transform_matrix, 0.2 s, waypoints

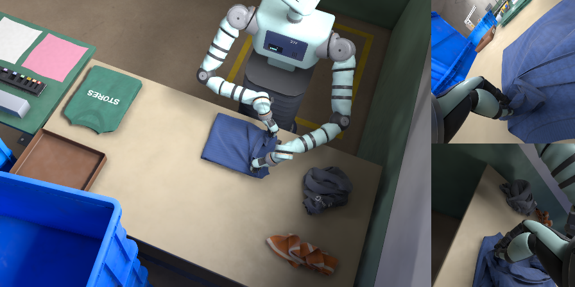R 329 71 843, 0 0 -100, 51 86 0, 0, tips 11 32 104, 18 41 105, 4 40 105. L 535 68 843, 0 0 -100, -49 87 0, 0, tips 12 -28 106, 18 -41 105, 2 -42 106. Base. Camera 1425 124 2671, -45 -13 -88, -37 93 5
right matrix: -0.862 0.507 -0.001 0.329 0.507 0.862 -0.004 0.071 -0.001 -0.004 -1.000 0.843; gripper: 0.000; thumb: 0.011 0.032 0.104; index: 0.018 0.041 0.105; middle: 0.004 0.040 0.105
left matrix: -0.870 -0.493 0.001 0.535 -0.493 0.870 -0.001 0.068 -0.001 -0.002 -1.000 0.843; gripper: 0.000; thumb: 0.012 -0.028 0.106; index: 0.018 -0.041 0.105; middle: 0.002 -0.042 0.106
base: 0.000 0.000 0.000

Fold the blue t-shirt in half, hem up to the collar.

right matrix: -0.859 0.511 0.000 0.328 0.511 0.859 0.001 0.071 0.000 0.001 -1.000 0.843; gripper: 0.001; thumb: 0.015 0.051 0.096; index: 0.017 0.032 0.100; middle: 0.004 0.039 0.103
left matrix: -0.866 -0.499 -0.003 0.535 -0.499 0.866 -0.004 0.068 0.005 -0.002 -1.000 0.843; thumb: 0.015 -0.053 0.096; index: 0.016 -0.031 0.100; middle: 0.003 -0.039 0.103
base: 0.000 0.001 0.000
